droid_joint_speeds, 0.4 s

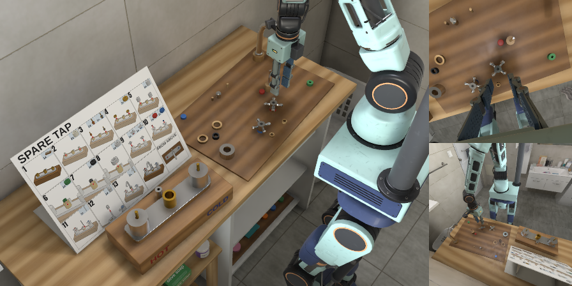R joints -12 30 -35 132 39 28 -46, 362 -111 121, 0 1 -100, -14 -99 -1, 37. Torso joints 445. Base. Camera -144 858 1126, 40 -51 -76, -79 -61 -1

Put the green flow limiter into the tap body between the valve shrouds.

[0.73, 0.25, 0.09, -0.28, 0.09, 0.07, -0.65, 0.73, 0.000, 0.000, 0.000, 0.000]
